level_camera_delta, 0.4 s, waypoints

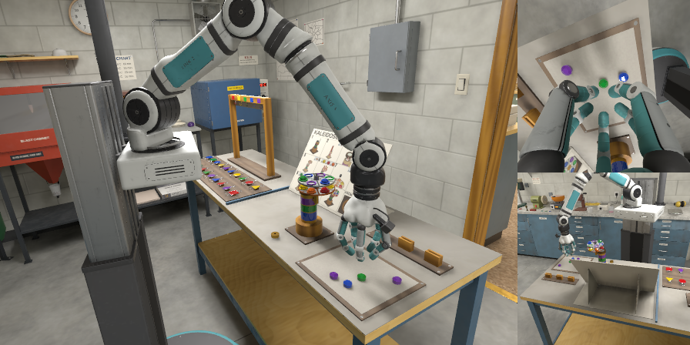R 234 450 674, -1 100 0, -71 -1 70, 36, tips 0 -26 146, 24 -8 147, 15 21 147, -15 21 146, -24 -8 147. Base. Camera 535, -2 32 95, 100 6 0

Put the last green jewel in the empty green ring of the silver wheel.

R501514499500500499499t500500500i500500500m499500500r500500500l500500500 B500499500
